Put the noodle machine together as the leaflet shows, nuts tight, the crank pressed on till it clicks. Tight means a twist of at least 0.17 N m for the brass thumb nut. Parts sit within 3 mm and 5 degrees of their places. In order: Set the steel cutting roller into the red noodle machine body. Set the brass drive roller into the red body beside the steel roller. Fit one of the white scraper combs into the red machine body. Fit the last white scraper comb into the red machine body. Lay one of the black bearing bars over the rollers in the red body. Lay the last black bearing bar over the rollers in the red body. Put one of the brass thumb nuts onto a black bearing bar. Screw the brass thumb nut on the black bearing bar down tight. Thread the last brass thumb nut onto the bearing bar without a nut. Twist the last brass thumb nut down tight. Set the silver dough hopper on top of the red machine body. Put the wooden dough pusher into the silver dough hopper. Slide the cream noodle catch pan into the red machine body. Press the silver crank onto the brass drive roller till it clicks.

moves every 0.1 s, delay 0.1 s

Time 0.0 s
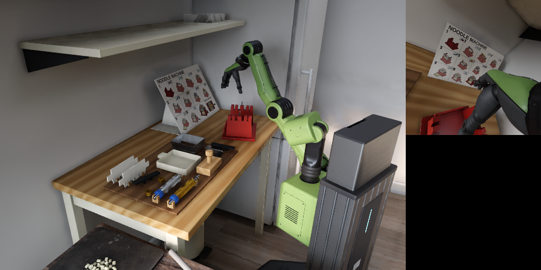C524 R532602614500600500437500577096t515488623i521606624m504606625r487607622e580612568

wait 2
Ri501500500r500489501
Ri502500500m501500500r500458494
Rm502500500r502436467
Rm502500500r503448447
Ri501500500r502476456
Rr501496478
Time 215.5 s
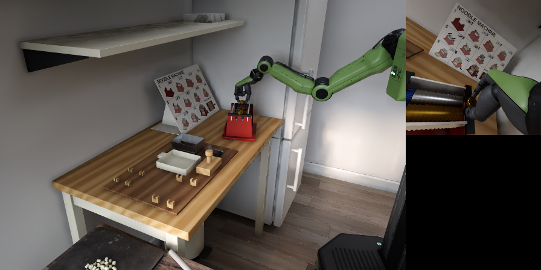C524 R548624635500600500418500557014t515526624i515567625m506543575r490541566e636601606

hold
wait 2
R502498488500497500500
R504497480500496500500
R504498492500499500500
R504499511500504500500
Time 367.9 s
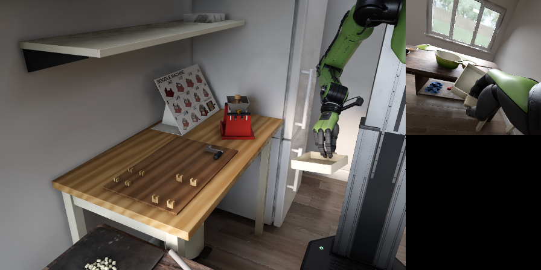C524 R604619481509593466430481431021t514528624i524563626m507564625r490543556e634574587

B488500497
B476500494
B465500490
B455501487
B447501486
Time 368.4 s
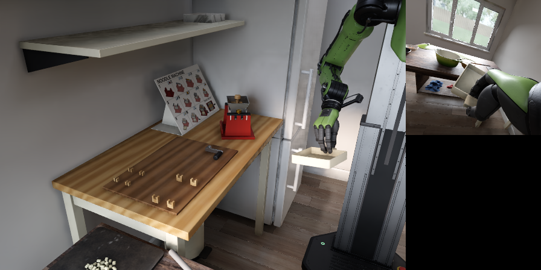C524 R608619493508594466429481432021t514528624i523563626m507564625r490543556e638573596

B440501486
B436501485
B433501483
B434501484
B436501484
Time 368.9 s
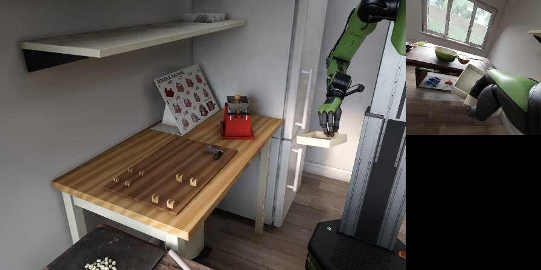C524 R622619526506593465425481437021t514528624i523563626m507564625r490543556e658573626

R500500498 B440501485
B446501487
B455501489
B465500492
Rt505532488m499485493 B476500495
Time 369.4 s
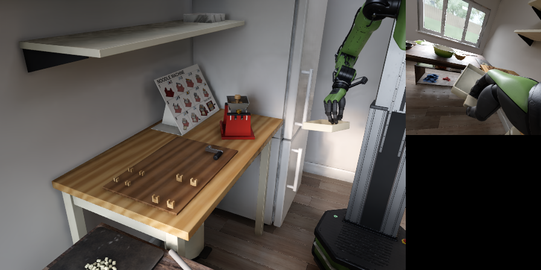C524 R637618555504593464422481441021t514528624i523563626m507564625r490543556e679573654

B488500497
B495500494
B492500485
B483501470
B475501455
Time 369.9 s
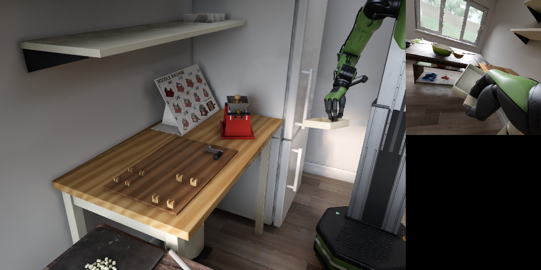C524 R639619562503594465420482443021t515528624i523564626m507564625r490543556e685573661

B468502444
R502498502 B463502436
R500499499500501500500 B459503430
B458503428
B458503428
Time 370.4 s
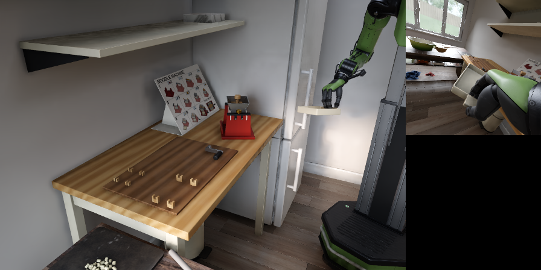C524 R647619597495594465409482464021t515528624i523564626m507564625r490543556e711573681

B461503432
B465502438
B470502449
B477501461
Rt503531488i498481493 B485501474
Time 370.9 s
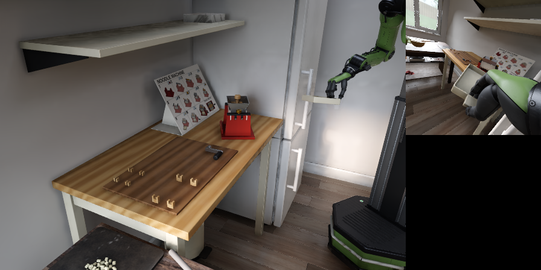C524 R663618627488593467403482484021t515528624i523564626m507564625r490543556e747573697

B494501488
hold
hold
R491506501501501500500 B500500500
R484513503502502500500
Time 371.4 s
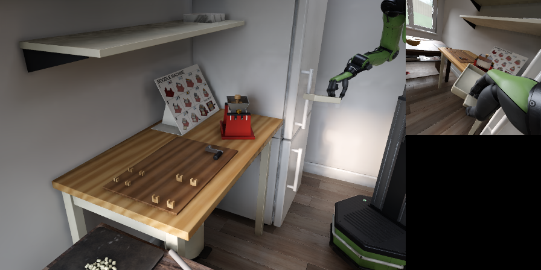C524 R665619632487594467402482489021t515528624i523563626m507564625r490543556e754573698

R473521504504503500500
R463527502505504500500
R454530501506505499500
R451529501506505498500
R450526500505505498500
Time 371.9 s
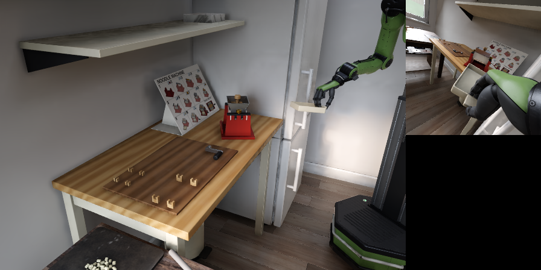C524 R648632634486596476401484494021t515528624i523563626m507564625r490543556e743583690

R449524498505505498500
R447521495505504497500
R446517492504504496500
R447513488503503495500
R450509486503503495500
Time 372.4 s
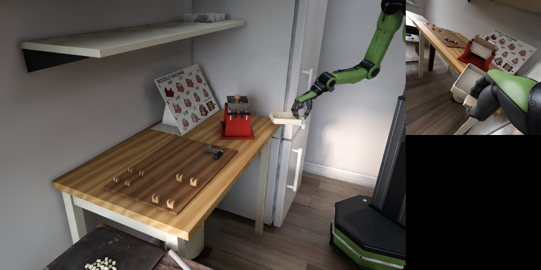C524 R621645631491598485400491501021t515528624i523563626m507564625r490543556e719592672

R455503484502502495500
R460499484502501496500
R470497486501500497500
R481497490501500498500
R491497496
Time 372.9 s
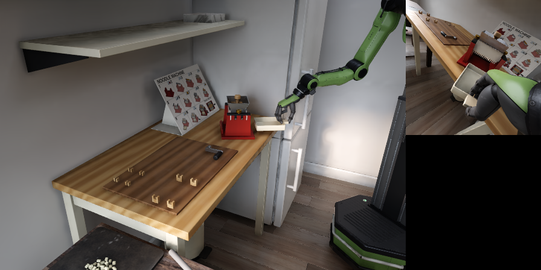C524 R601646622500599488400500503021t515528624i523563626m507564625r490543556e695589656

hold
hold
hold
hold
hold
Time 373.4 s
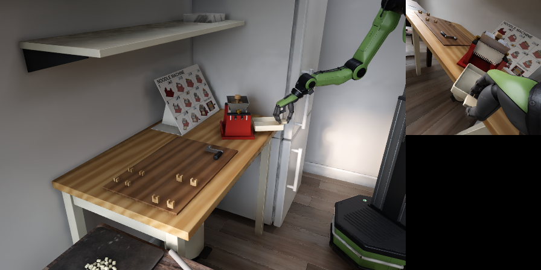C524 R600646621500599488400501502021t515528624i523563626m507564625r490543556e692588654

R501499501
R501499502
hold
hold
hold
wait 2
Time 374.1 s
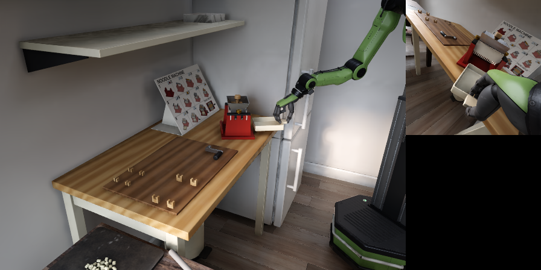C524 R600646622500599489400500503021t515528624i523563626m507564625r490543556e692588655

hold
R497501499500499502500
R494503498500498503500
R492504498500498503500
R490503498500499503500
R491501499
R493499500
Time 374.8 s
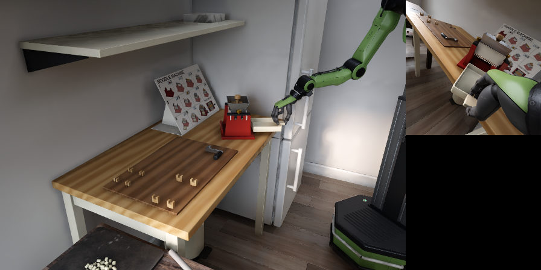C524 R596648621497599488400497500021t515528624i523563626m507564625r490543556e690587653

R496499500
hold
hold
hold
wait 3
R498500501
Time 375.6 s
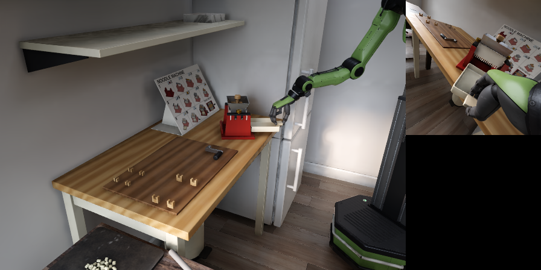C524 R594647620496599488400496500021t515528624i523563626m507564625r490543556e688587653

R496500501501500500500t504530489
R494500500
R493500500
R493500500
R494499500
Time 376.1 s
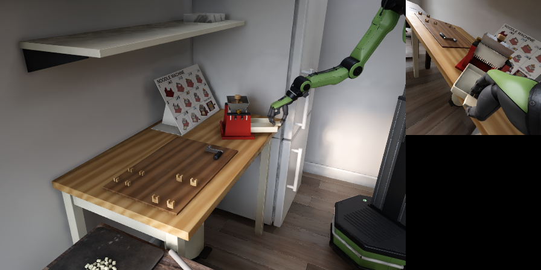C524 R592648620497599489400497500021t515528624i523563626m507564625r490543556e686586651

R496500500
R499500501
hold
hold
hold
hold
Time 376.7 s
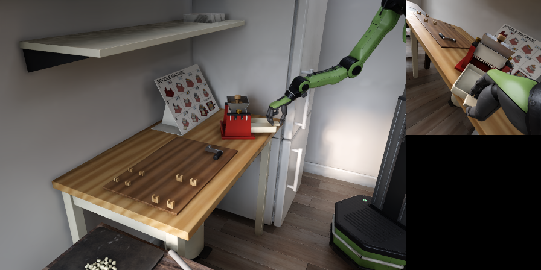C524 R590648620497599489400497500021t515528624i523563626m507564625r490543556e684585651

hold
R493500500
R486500500501499501500
R480500499
R478501500501500500500
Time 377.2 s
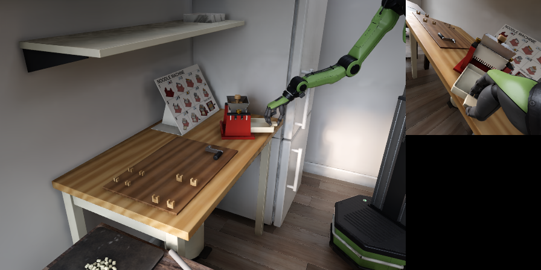C524 R587648620496599490400496499021t515528624i523563626m507564625r490543556e681583649

R477501500
R478501501
R482501501501500501500
R487500501t502523493i498486495m499489495
R492500501t501508498i499495498m500496498
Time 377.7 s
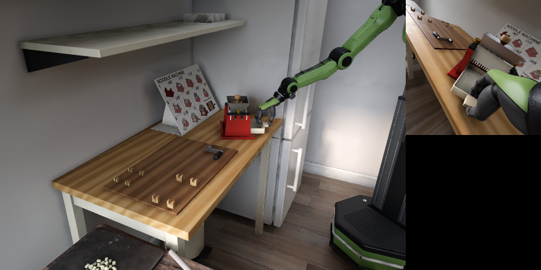C524 R576649620496600491400496499021t515528624i523563626m507564625r490543556e667572643

R496498501t500499500i500501500m500501500
R499490501500500501500t500498500i500502500m500502500
R503483501500500502500t500497500i500503500m500503500
R515485502499500504500t500497500i500504500m500504500
R527491501498499505500t500497500i500506500m500505500r500499504
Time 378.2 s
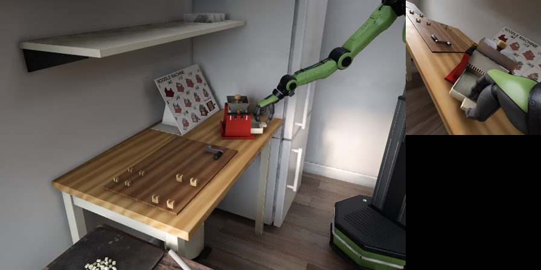C524 R574646620495599491400495500026t515525624i523566626m507566625r490543556e667573644

R533500501498498505500r500499505
R532504500498497505500t500499500i500502500r500499505
R521505499498498504500t500501500r500499506
Rt500501500r500499505
Rr500499504
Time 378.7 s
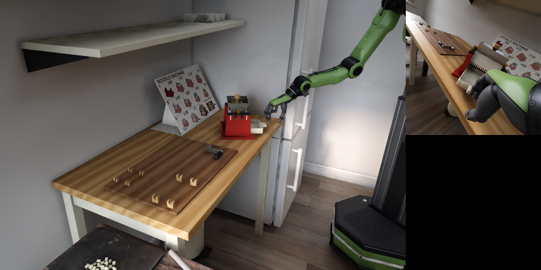C524 R588645621486598487401485497034t515522624i523571626m507571625r490541563e686586653

R500501499
hold
hold
hold
hold
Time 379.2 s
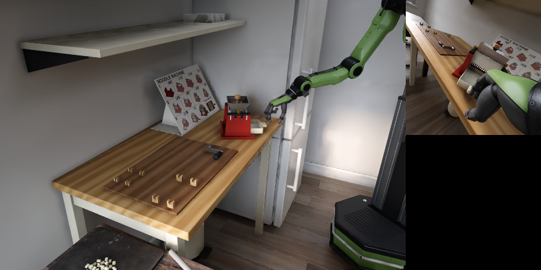C524 R588645620486598487401485497033t515523624i523571626m507571625r490540566e687586653

R500509500
R499516500500499501500
R495514500
R488506500500500501500
R483502500
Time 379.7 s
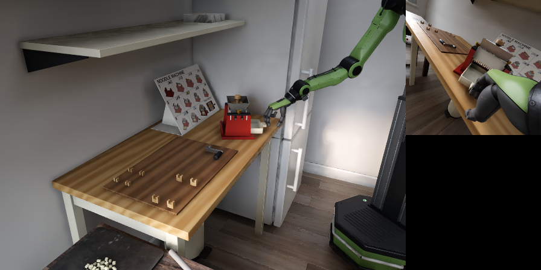C524 R587650620485598487401485496033t515523624i523571626m507571625r490540566e685585652

R480501500500501500500
R479500500
R479500501501501500500m499501500
R481501501
R485502500
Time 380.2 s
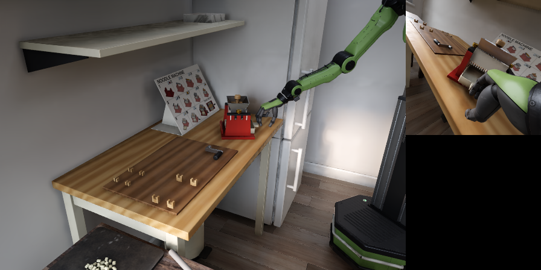C524 R576650620484598488401484497033t515523624i523571626m506570625r490540566e673578647

R490502500500500500500
R493502500m500502501
hold
Rm500507503
Rm500509503
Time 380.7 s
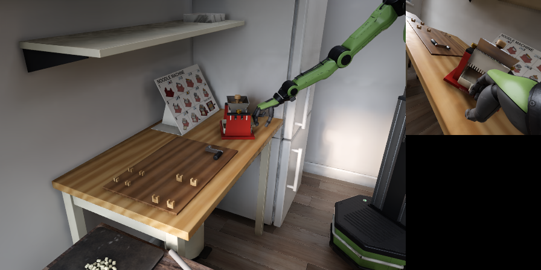C524 R572650620483598488401483497030t515523624i523571626m506565624r490540566e665571643

Rm500510503
Rm501512503
Rm501513503
Rm501514503
Rm500514503
Rm500515504
Rm500516504
hold
Rm499517503
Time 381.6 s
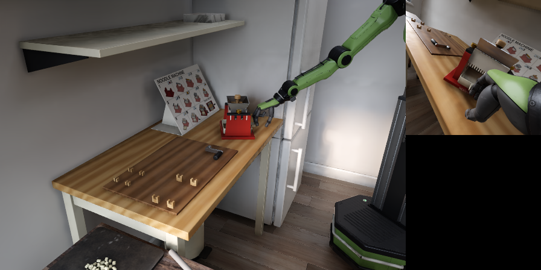C524 R573650621483598488401483497031t515523624i523571626m507567625r490540566e666571643

Rm499517503
Rm499518503
R498501499
R499500500m499519503
R501500500
R503500499m500516502
R504498499
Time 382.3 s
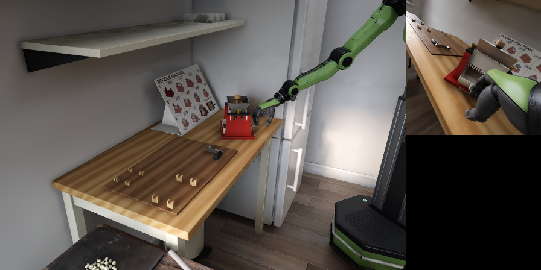C524 R573649621484598488401483497034t515523624i523571626m506573626r490540566e668573645

R505497499m500510501
R507496499m500505501
R510496499m500499500
R514496500500500499500m500490499
R520495500500501498500m500488498
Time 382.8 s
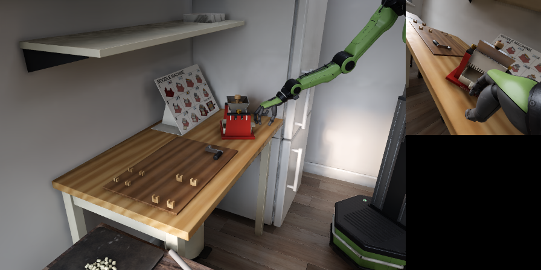C524 R577648621484598488401484497040t515523624i523571626m506584628r490540566e675579648

R530496501499502496500m500490498
R540496503499503493500
R548495504499504491500
R552494504499504491500
R552493505499504491500
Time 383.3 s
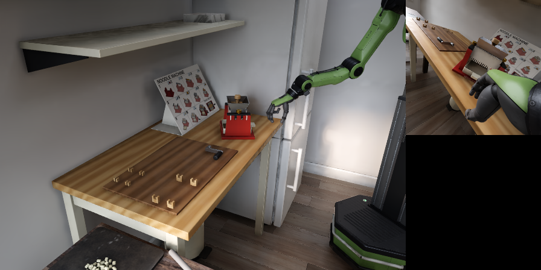C524 R594645622493599487400493502033t515523624i523571626m506572625r490540566e690588655

R547492504500504492500
R535494503500503494500
R523496501500502495500
R512498500
hold
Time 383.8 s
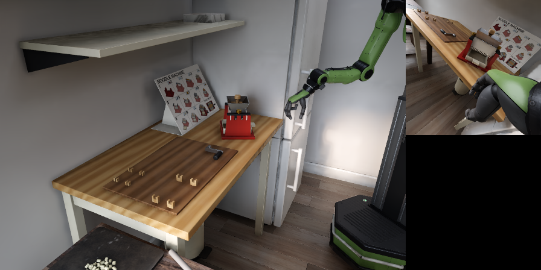C524 R616641625504599487400505508033t515523624i523571626m506571625r490540566e706592662

hold
hold
hold
B504500503
B512500509
B522500517
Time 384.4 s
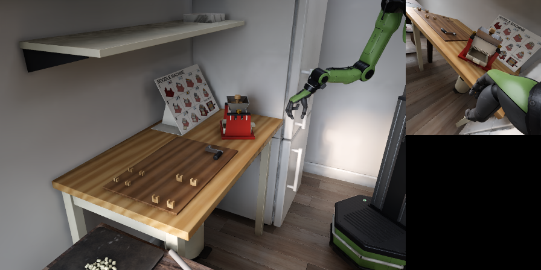C524 R617641625505599487401506508033t515523624i523571626m506571625r490540566e706592662

B532501523
R497502498 B540501530
R498501498 B547501534
B553502539
R500500499 B559502544
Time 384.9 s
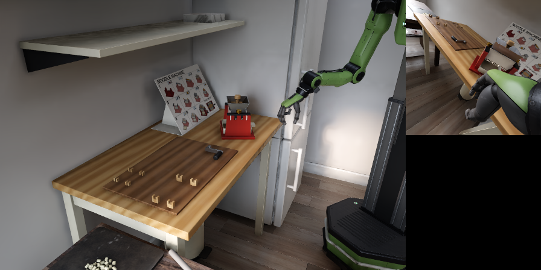C524 R603641607506599487400506500033t515523624i523571626m506571625r490540566e686592649

B564503547
B568503549
B570503551
B571503551
B571504552
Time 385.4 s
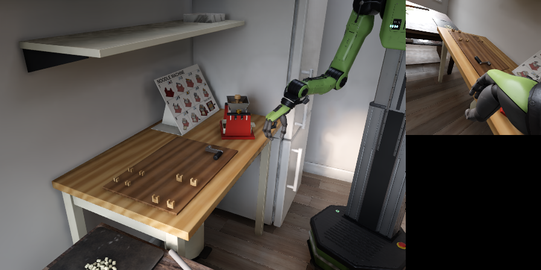C524 R579642565509599488402506483033t515523624i523571626m506571625r490540566e652592619

R501499499 B569504551
B566503548
B562503544
B558503542
B552502537
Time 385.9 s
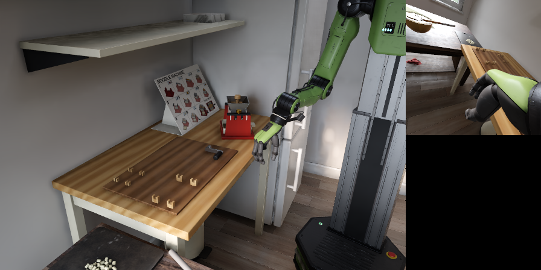C524 R559642509511599491407507463033t515523624i523571626m506571625r490540566e623592581

B545502531
B537501526
R501499502 B529501521
B520501514
R501499503 B510501508
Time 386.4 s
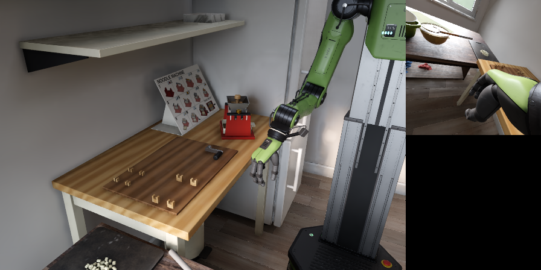C524 R553642478512599492412507453033t515523624i523571626m506571625r490540566e608592555

hold
hold
hold
hold
hold
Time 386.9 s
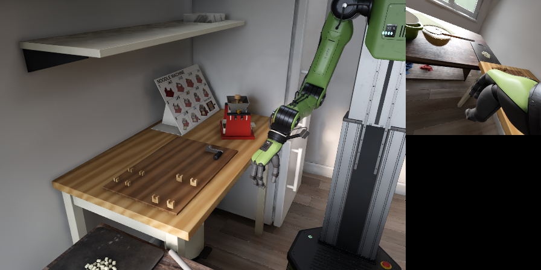C524 R553641473512599492413506452033t515523624i523571626m506571625r490540566e607592553

hold
hold
hold
Rt500499500i500502500m500499500 B500500500
Rt500492501i499510501m500492496
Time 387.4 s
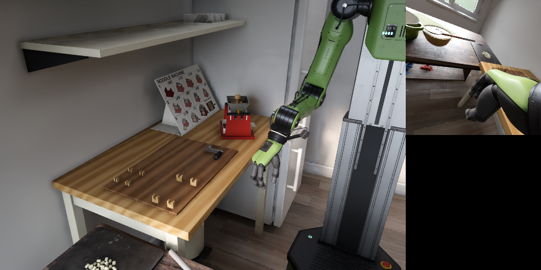C524 R553641473512599492413506451033t515523624i523571626m506571625r490540566e607592553

Rt500479501i496523501m499478479
Rt500470500i495529499m500473459
Rt500473498i494524497m501481459
Ri495513496
Rm501500488
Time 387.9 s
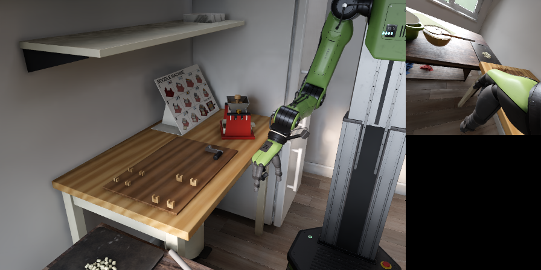C524 R553641473512599492413506451062t515495625i518601626m506543587r490540566e607592553

Rm500501494
hold
R498501503501501500500t501510501i500494500
R494503511503503499500t501516501i500489500
R488506522505505499500t500515501i500489500
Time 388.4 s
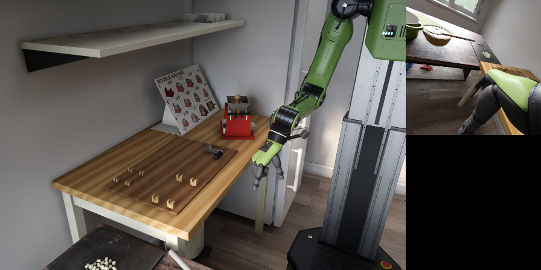C524 R553642473512599492413507452067t515490624i515601625m506543574r490540566e606592553

R482508535508508499500t500512500i500489500
R477508544510511499500t500513500i500487500
R475506549511513499500t500513500i500487500
R474504551511513500500t500512500i500488500
R473502552511513501500t500509500i500495500
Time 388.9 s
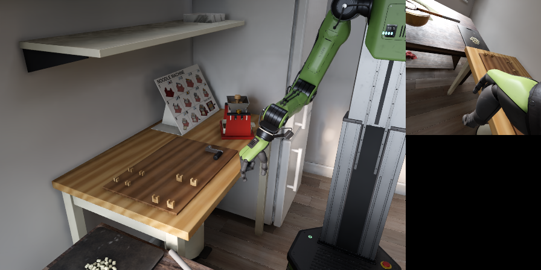C524 R543645492513599505406514468034t515513624i515580625m506543574r490540566e599589561

R474500552511514502500t500501500i500495500
R474497552511514502500t500502500i500497500
R474494551510515503500
R474492551510515504500t500513498i501488498m500500498r500500499
R474490551510515505500t500502500i500498500m500500501r500500501
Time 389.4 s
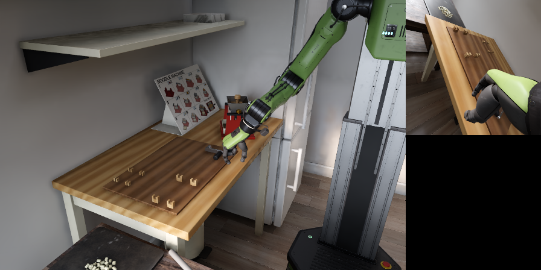C524 R530645517513597519401515493023t515520625i515573625m506543574r490540566e589583572

R474488551510515505500i499501500m500500501
R474487551510515506500r500500501
R475486551509515507500
R476488550508515507500i500501500
R477493548506514507500
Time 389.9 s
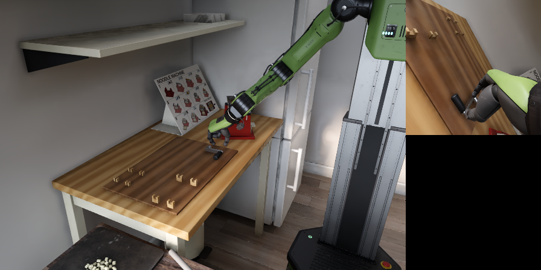C524 R514639547511594533403502526019t515523625i515571625m506543574r490540566e580575580

R481500540504512506500
R489508526501507503500
R497511513500503501500
R500507505
R501502501500500500500
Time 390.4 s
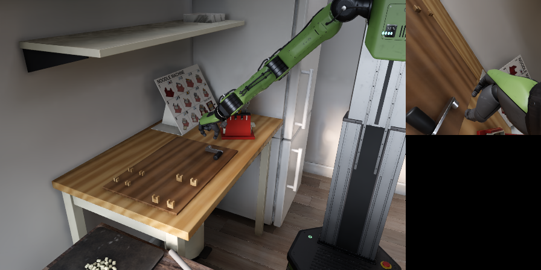C524 R506640564510593537410493542020t515523625i515571625m506543574r490540566e576571583

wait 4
R500499499
hold
R500500499
hold
hold
hold
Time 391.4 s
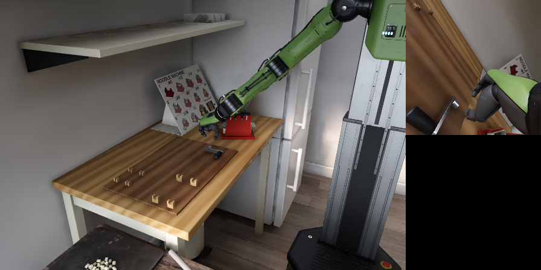C524 R506641564510593536410493542020t515523625i515571625m506543574r490540566e576571582

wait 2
R499506496498500499500
R497513494497501498500
R497518494497501498500
R498519497497501498500
R499517499497501498500
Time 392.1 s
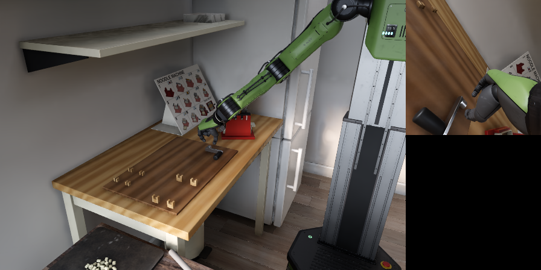C524 R505647562513594533410498544020t515523625i515571625m506543574r490540566e576573578

R500515500
R500511501498500499500
R500507500
R500503499
hold
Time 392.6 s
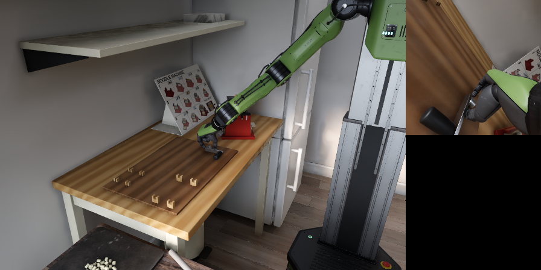C524 R505653562516594529410501544020t515523625i515571625m506543574r490540566e577575574

hold
Rt500505500i500497500
Rt500506500i500496500
Ri500496500
Rt500505500i500496500
Rt500504500i500496500
